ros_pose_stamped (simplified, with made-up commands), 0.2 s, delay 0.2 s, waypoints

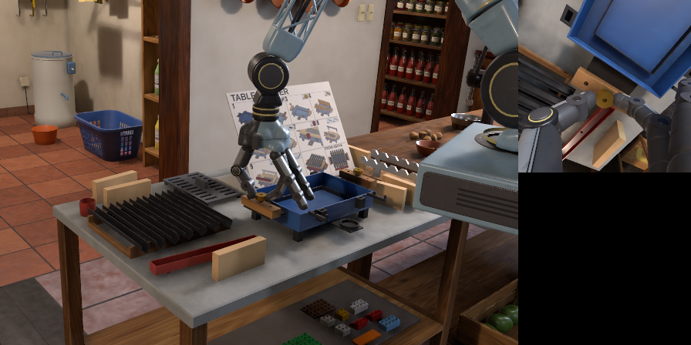R 581 32 110, 0 -1 -100, -97 -24 0, 21, tips 0 -23 175, 30 108 170, 0 21 177, -30 108 170. Base. Camera -73 1109 599, 49 -80 -33, -84 -54 5
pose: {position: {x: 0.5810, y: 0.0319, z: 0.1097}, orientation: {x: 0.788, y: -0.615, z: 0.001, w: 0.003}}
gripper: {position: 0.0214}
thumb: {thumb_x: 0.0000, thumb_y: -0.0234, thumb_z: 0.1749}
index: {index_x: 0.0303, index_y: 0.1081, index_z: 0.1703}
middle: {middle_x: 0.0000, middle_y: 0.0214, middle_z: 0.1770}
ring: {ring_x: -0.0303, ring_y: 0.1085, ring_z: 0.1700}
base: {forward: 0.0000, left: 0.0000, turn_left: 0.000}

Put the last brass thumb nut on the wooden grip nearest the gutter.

pose: {position: {x: 0.5810, y: 0.0322, z: 0.1083}, orientation: {x: 0.540, y: -0.842, z: 0.004, w: 0.004}}
gripper: {position: 0.0069}
thumb: {thumb_x: 0.0000, thumb_y: -0.0028, thumb_z: 0.1669}
index: {index_x: 0.0303, index_y: 0.1082, index_z: 0.1702}
middle: {middle_x: 0.0000, middle_y: -0.0106, middle_z: 0.1620}
ring: {ring_x: -0.0303, ring_y: 0.1075, ring_z: 0.1700}
base: {forward: 0.0000, left: 0.0000, turn_left: -0.001}
